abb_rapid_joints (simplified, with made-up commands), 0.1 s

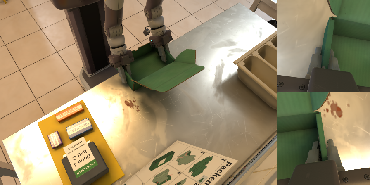R joints -24 44 46 96 33 -43 -8, 442 -110 29, 60 -14 -79, -4 -99 15, 18. L joints -14 33 66 83 12 -39 0, 449 117 26, 60 -2 -80, -4 -100 0, 14. Torso joints 837. Base. Camera 839 -370 776, -36 31 -88, 60 80 4
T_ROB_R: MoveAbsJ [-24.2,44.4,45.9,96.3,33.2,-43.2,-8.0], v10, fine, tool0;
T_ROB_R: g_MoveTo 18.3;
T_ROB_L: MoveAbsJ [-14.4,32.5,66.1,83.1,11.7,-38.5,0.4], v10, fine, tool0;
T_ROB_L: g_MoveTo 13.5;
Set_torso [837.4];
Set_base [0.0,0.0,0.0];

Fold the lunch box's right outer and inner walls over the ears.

T_ROB_R: MoveAbsJ [-25.9,46.6,45.2,94.9,37.4,-44.2,-10.4], v100, fine, tool0;
T_ROB_R: g_MoveTo 10.1;
T_ROB_L: MoveAbsJ [-14.6,32.6,66.4,82.9,11.4,-39.4,0.7], v20, fine, tool0;
T_ROB_L: g_MoveTo 9.3;
Set_torso [836.4];
Set_base [-0.1,0.1,0.0];
